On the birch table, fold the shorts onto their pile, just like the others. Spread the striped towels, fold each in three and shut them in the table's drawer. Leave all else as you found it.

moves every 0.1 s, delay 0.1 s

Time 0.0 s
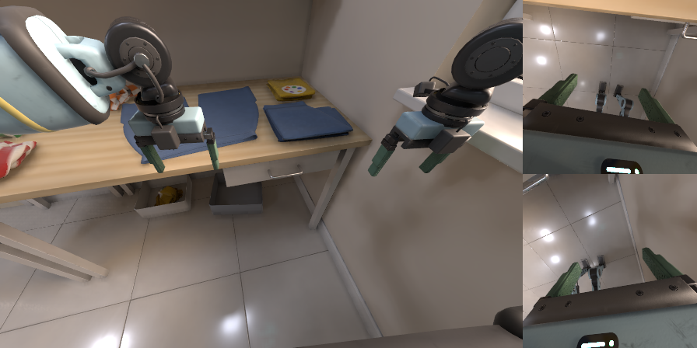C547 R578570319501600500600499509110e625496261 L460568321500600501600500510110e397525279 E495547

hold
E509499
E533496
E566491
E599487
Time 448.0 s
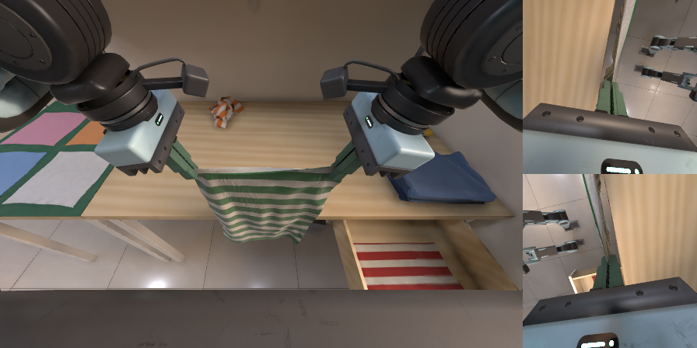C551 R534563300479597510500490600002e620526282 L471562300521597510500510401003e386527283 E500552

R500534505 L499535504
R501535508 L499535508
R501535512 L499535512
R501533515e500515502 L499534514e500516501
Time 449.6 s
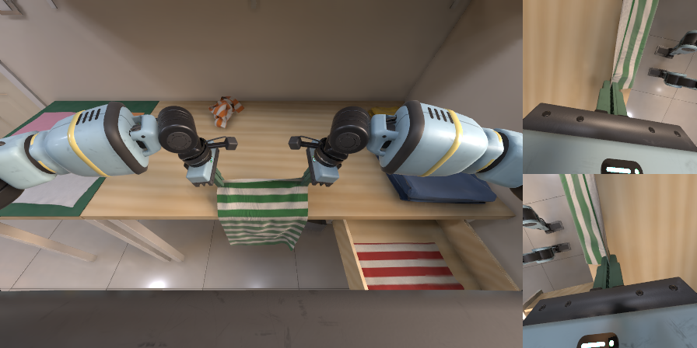C551 R534610332479597511500489599002e612549289 L471608332521597512499512401003e394552289 E500552

R500508531502500500500 L500509531
R500506523 L500505524
R500503513 L500503512501500500500
hold
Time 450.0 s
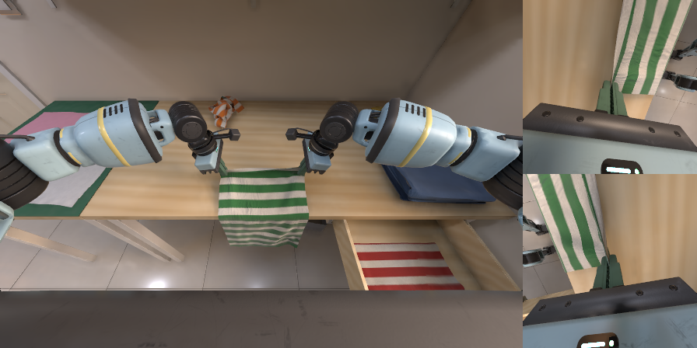C551 R534613343479597513500487599002e608551291 L471611343521597513500513401003e398552291 E500552

hold
hold
hold
hold
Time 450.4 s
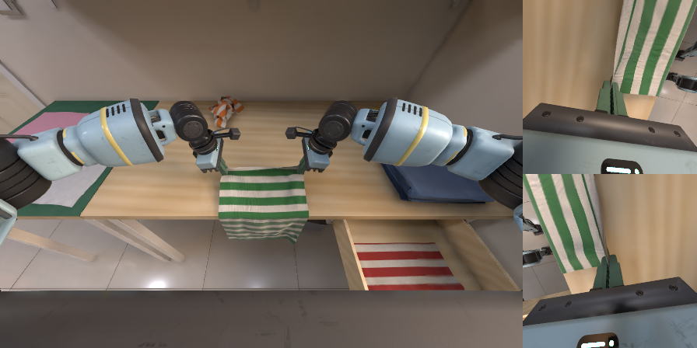C551 R534613344479597513500486599002e607551292 L471611344521597514500514401003e398552292 E500552

hold
B504500500
B514500500
B528500500
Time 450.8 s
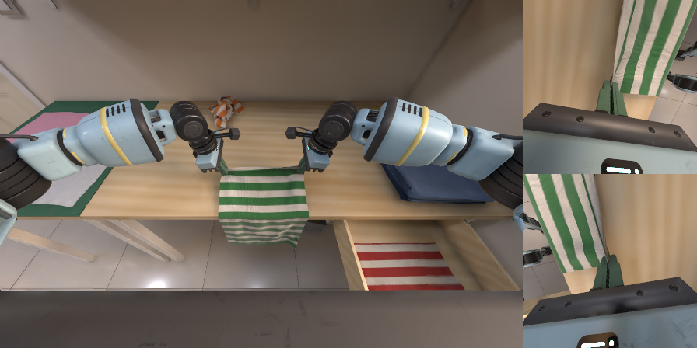C551 R534613344479597514500486599002e607551292 L471611345521597514500514401003e398552292 E500552

B542500500
B552500500
B557500499
L500500501 B559500499
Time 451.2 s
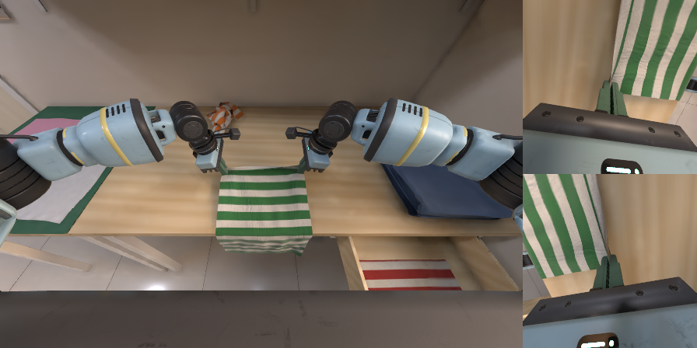C551 R534613344479597513500486599002e607551292 L471611344521597514500514401003e398552292 E500552

B558500500
B554500500
B546500500
B535500500
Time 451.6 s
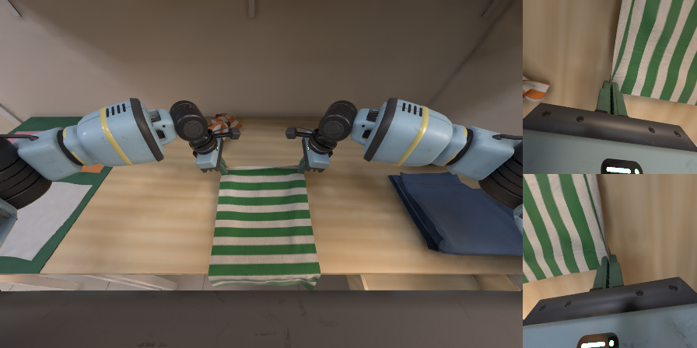C552 R534613344479597513500486599002e607551291 L471611344521597513500514401003e398552291 E500552

B522500500
hold
hold
hold
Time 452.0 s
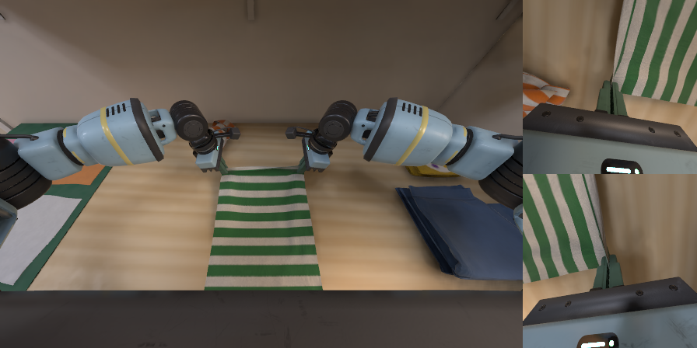C552 R534613344479597513500487599002e607551291 L471611344521597513500514401003e398552291 E500552

hold
hold
hold
hold
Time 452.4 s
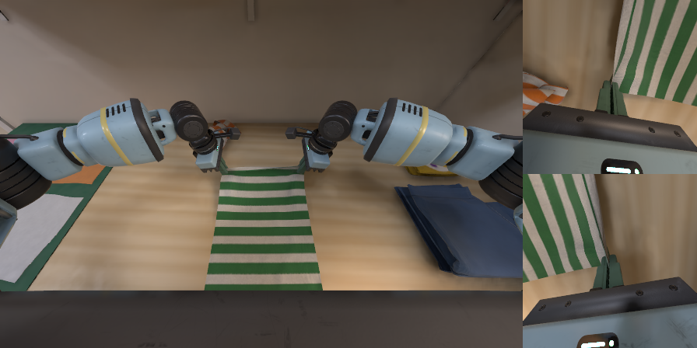C551 R534613344479597513500486599002e607551292 L471611344521597514500514401003e398552292 E500552

hold
hold
hold
hold
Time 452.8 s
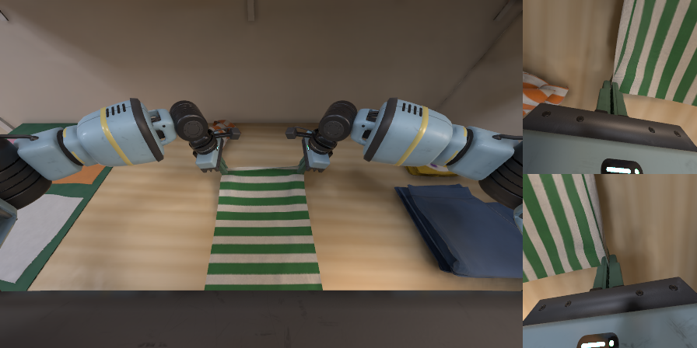C551 R534613344479597513500486599002e607551292 L471611345521597514500514401003e398552292 E500552

hold
hold
R500502503 L500502503
R500504506499500500500 L500504505499500500500
R500507508 L499507507
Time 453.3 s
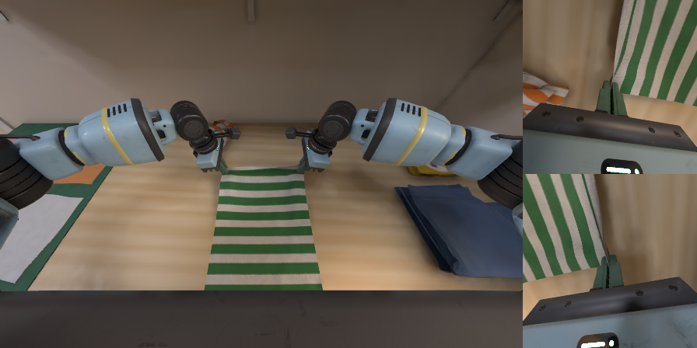C551 R534614345479597513500486599002e607551292 L471612345521597513500514401003e398552292 E500552

R500508509499500499500 L499509509499500501500
R499509509499500499500 L499510510498500501500
R500510509499500499500 L500510509
R500510508498500499500 L500510507499499501500
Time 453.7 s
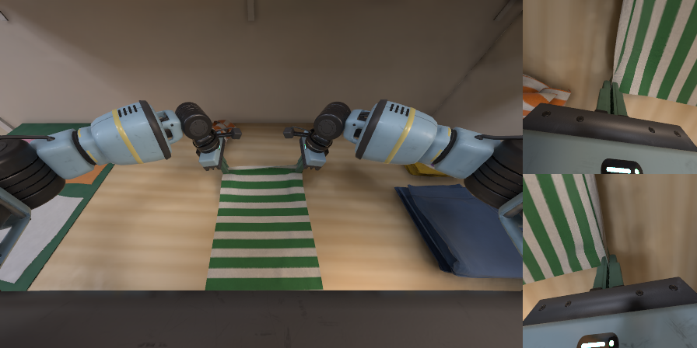C551 R534617349480597511500488599002e604553294 L470616349520597511499511401003e401554293 E500552

R500510508 L500510507499499501500
R500511507499501499500 L500511506499500501500
R500512506499501499500 L500512506498500501500
R500512506498500499500 L500512506
